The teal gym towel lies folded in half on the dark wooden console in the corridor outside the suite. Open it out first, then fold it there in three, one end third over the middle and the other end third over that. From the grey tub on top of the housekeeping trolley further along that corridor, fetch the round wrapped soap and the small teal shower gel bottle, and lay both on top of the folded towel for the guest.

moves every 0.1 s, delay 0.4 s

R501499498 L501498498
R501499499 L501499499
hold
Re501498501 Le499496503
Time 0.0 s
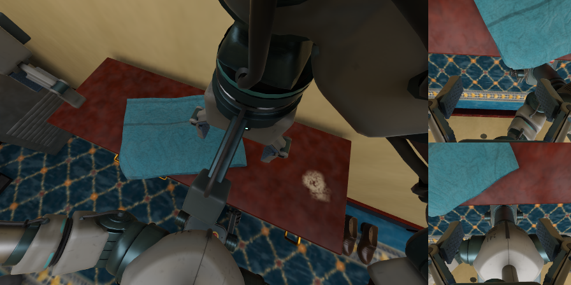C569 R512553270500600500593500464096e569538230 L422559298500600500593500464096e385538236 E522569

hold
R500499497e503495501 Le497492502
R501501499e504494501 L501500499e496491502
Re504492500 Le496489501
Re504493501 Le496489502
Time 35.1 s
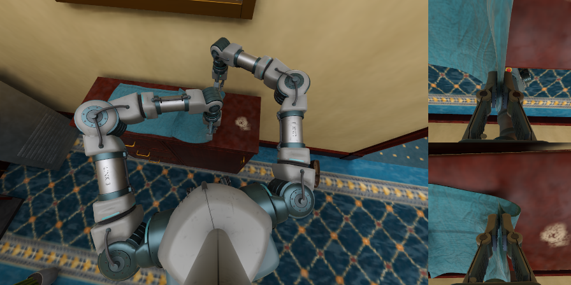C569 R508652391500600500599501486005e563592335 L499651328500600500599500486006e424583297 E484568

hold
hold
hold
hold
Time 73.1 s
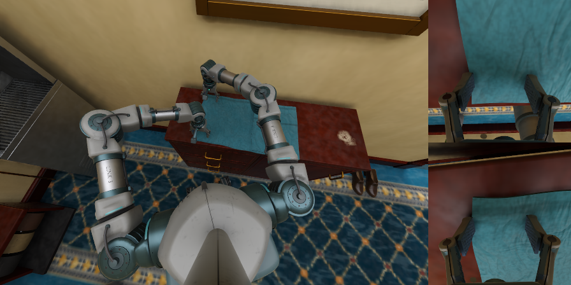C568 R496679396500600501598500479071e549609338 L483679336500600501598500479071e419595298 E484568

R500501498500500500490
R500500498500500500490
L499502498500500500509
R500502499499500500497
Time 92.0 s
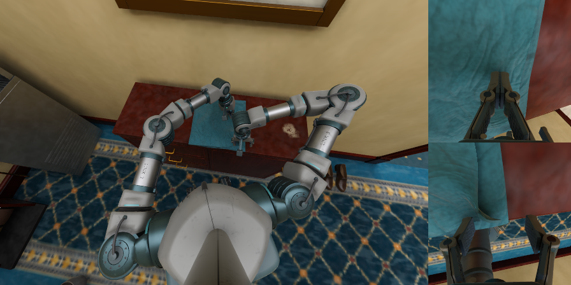C569 R539671317519598497597480486071e604593322 L527673360533594494593466486000e454612304 E484568

hold
hold
hold
hold
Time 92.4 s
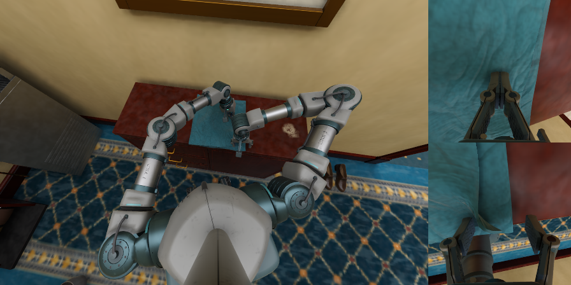C568 R539674318519598497597481486071e603594324 L528676361534594495593466486000e456614304 E484568

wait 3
R499499494
R499499489
R499499486
R499499487
R499499492
hold
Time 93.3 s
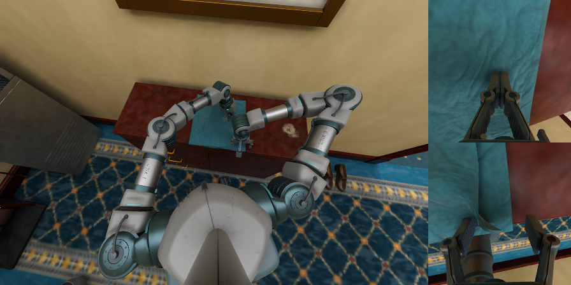C568 R539674317519598498597481486071e603594323 L528676361534594495593466486000e456614304 E484568

hold
hold
hold
hold
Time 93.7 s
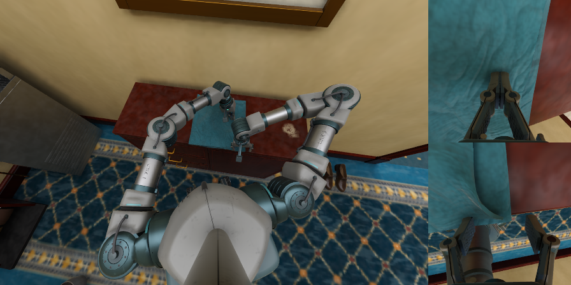C568 R539674313519598498597481486071e603595324 L528676361534594495593466486000e457614304 E484568

R499500499
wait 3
R501492501
R502486505
R505489513
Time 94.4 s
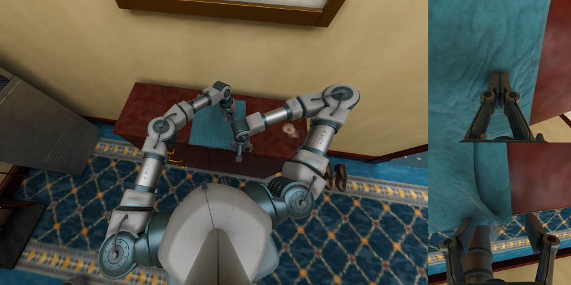C568 R539675313519598498597481486071e603595324 L528676361534594495593466486000e457614304 E484568

R507495520
R506503517
R503508508
R501509502e500501501
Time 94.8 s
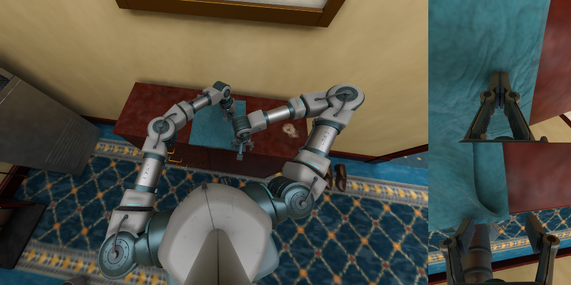C568 R540671315519598497597481486071e604594323 L528676361534594495593466486000e457614304 E484568

R500507498e497501502 L499500498
R498502495
R498500491
R497500489
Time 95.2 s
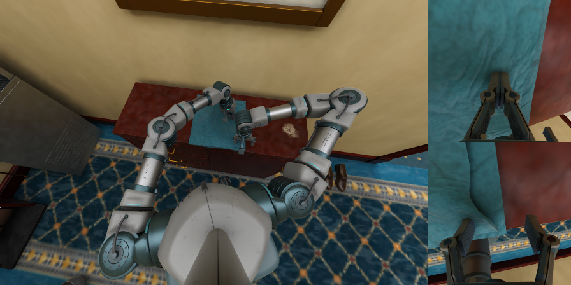C568 R542674321519598497597481486071e607595321 L528676361534594495593466486000e456614304 E484568

R496500489
R498500492
R499500495
hold
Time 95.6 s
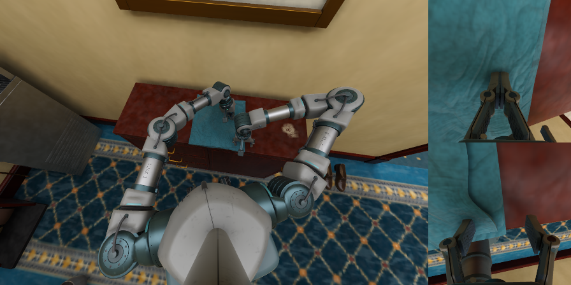C568 R541676319519598498597481485071e606596322 L528677362534594495593466486000e457615304 E484568

hold
R500487502 L492487500503499501500
R501476510 L483475503506499503500
R499477524500500502500 L472474511508499504500
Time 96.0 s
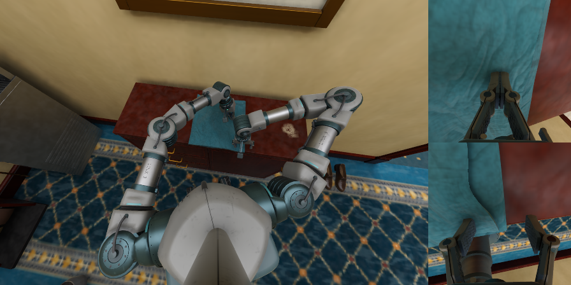C568 R541676317519598498597481485071e605596323 L528677362534594495593466486000e457615304 E484568

R498484536500500503500 L465482520509499505500
R498489545501500503500e502499498 L460488527510498506500
R497491550501500504500e497498501 L458490531510498506500
R496491551501500504500e495500504 L457491532511498505500e489493500
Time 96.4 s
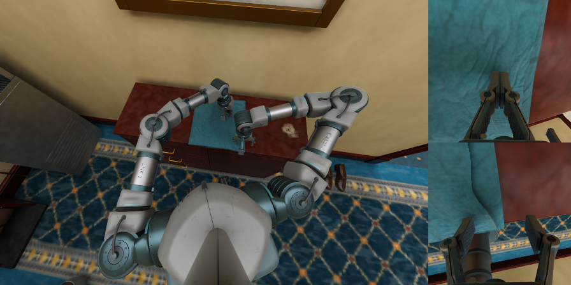C569 R541670321518598498597482486071e607594321 L523670363531595501594470485000e452610305 E484568

R497491551502499504500e492501506 L457490531512498505500e489494500
R496493551502499504500e489502508 L458492529511499506500e492498499
R495496551502500504500e485503511 L461495527510499505500e494501500
R492502549502500504500e480505514 L468501523509498503500
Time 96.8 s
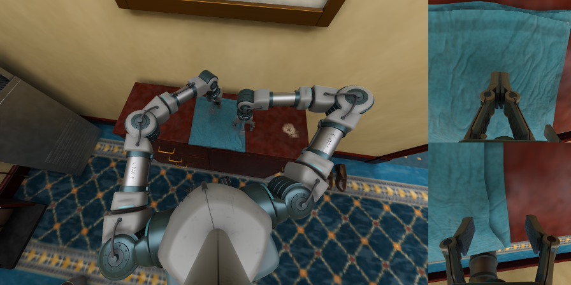C569 R540664341512599497598488485071e608592319 L506665375522596516597480484000e443604304 E484568

R488509546502500504500e476509516 L475508518508499501500
R487514540502500504500e474513517 L481513513506500500500
R487517533502500503500e475513515 L485517510504499500500
R491518523 L489518505
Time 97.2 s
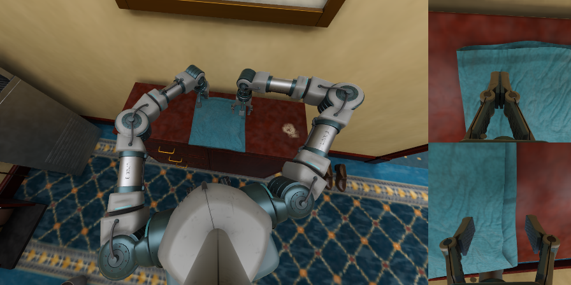C569 R538663364505600498599494486071e603593323 L488663388515594532598490484000e437602303 E484568

R494519512 L492518501501500500500
R497518504 L495516499
R499515500 L497513498
R499508499 L499507498
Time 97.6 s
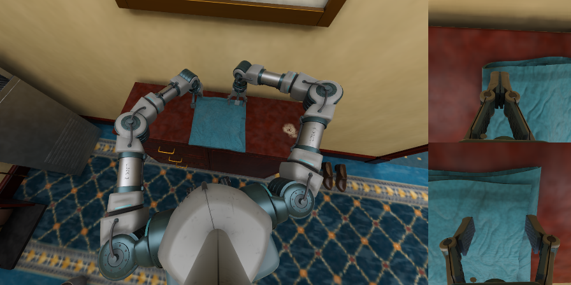C569 R534669381500600499599499486071e593596329 L480669394514591538598492484000e435606303 E484568

hold
R500502499500500500497
R500502499500500500496
R499502499500500500509
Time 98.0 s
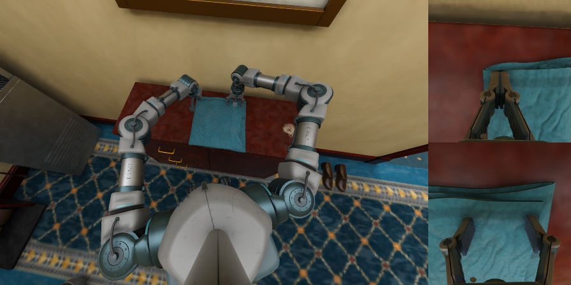C569 R533676383500600500599500486071e590600331 L479676395514591539598492484000e434611303 E484568

hold
R500502498
L499501498
hold
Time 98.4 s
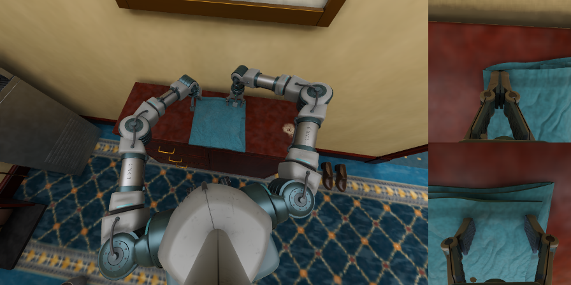C568 R532676384500600501599500486069e590601332 L478676395514591539598492484000e434611304 E484568

hold
R501501504 L500501504500500500500
R502501509 L500501510
R503502511 L500501514
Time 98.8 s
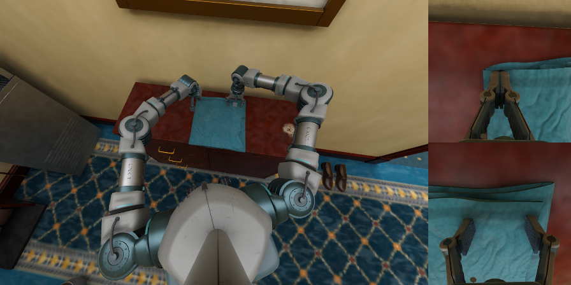C568 R532676384500600501599501486070e590601331 L478676395514591539598492484000e434611304 E484568

R503502511 L501501513
R502501507 L501502507
hold
L499501498
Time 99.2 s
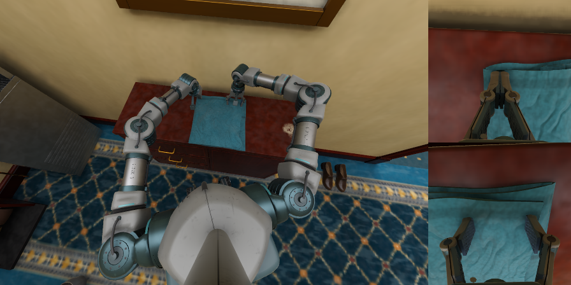C568 R533676387499600500599501486070e589601332 L479676399514591539598492484000e438613304 E484568

hold
hold
hold
R501500500 L499499498500500500540
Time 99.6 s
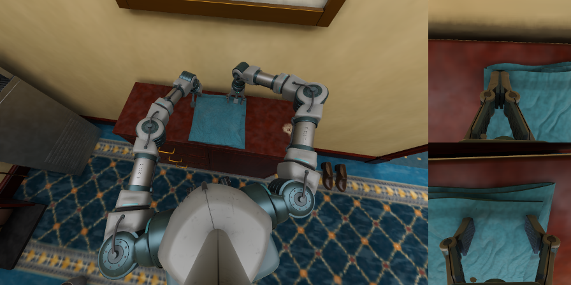C568 R534676389499600500599501486070e587602333 L479676402514591539598491484000e446616305 E484568

R501490499 L499490497500500500540
R501478496 L499478494500500500540
R500466488 L499465485499500500540e482473499
R500460479500499500500 L500459476498500501530
R501458471500497500500 L499457468496500502500
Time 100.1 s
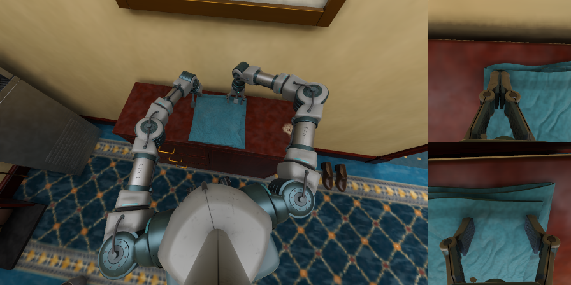C568 R534675389500600500599500486070e587602332 L479675401514591539598491484004e446616305 E484568

R502460467500496499500 L498460463494500503500
R502460467499496499500 L498460463493500503500
R502460466499496500500e514483487 L498460463493500502500e489470492
R502460466499496500500 L498459463493501503500
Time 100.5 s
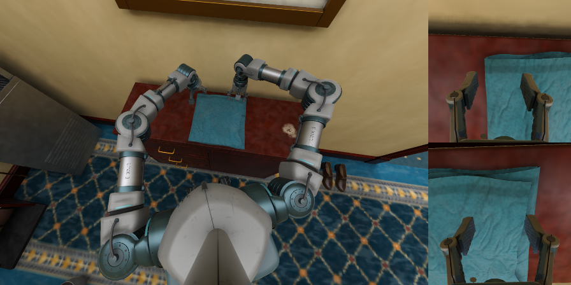C569 R534662383499600501599501487070e592596329 L479662395513592537598493484061e436605303 E484568

R501460468500497500500 L496459462493503504500
R498462473502496500500 L490462463495507504500
R495464478503496500500 L484464464498511505500
R493464481504495500500 L480464464499514506500
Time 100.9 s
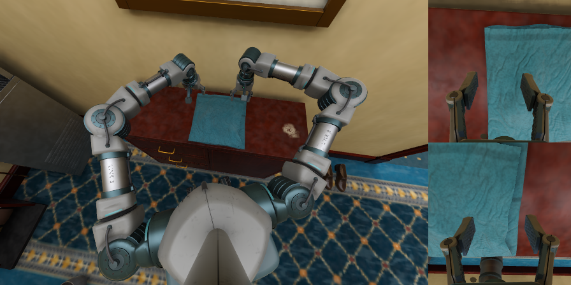C569 R536644368500600501600500494070e601588323 L478644379509595529599495485061e426590299 E484568

R492464483505495500500e500485492 L479464464499516506500e478480481
R493465483506496501500e500484492 L479465464499516506500e479481479
R493465482506496501500 L479464464499516506500e480483479
R494465483506495500500 L479464464499516506500e481485479
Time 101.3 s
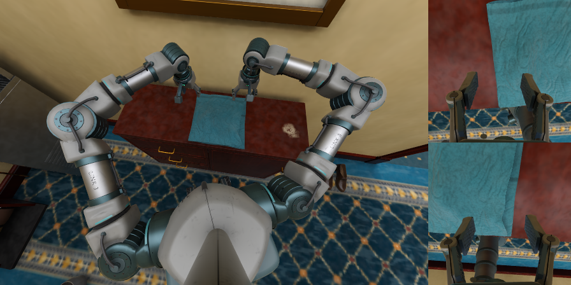C569 R535628358499600506600501500070e605582318 L474628364505597524596502473061e418578292 E484568

R493465483506495500500 L479465465499516506500e482487478
R493465483506495501500 L479465465499516506500e483489478
R493465483506496501500 L479464465499517506500e484490478
R493464483506496500500 L479464464499517506500e485490477
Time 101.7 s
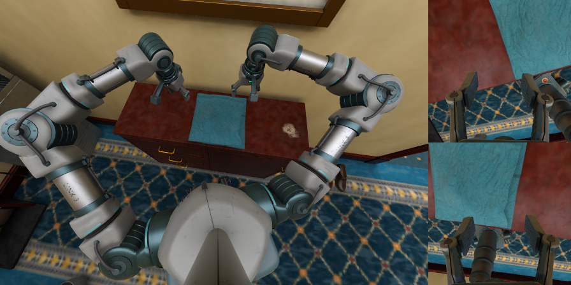C568 R532613351497599515600502507070e606575314 L465613348502597523587510451061e407570282 E484568

R493465482506495500500 L478464464500516506500
R493465483506495501500 L478464464500516506500
R494465483506496501500 L479464464499516507500
R494465483506496501500e494484491 L479465465499516507500
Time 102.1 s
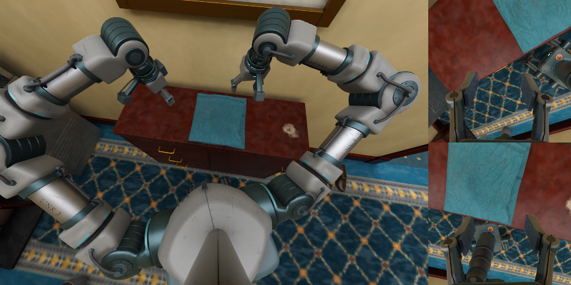C568 R530598344495597525599502514070e606569310 L456598333499597523571517431061e399564271 E484568

R493465483506495501500e493483490 L479465465499516506500e492488473
R492465482506495500500 L479464465500516506500e494486469
R494467484506496500500 L481466466500515506500e495491475
R496479490 L488479479499509504500
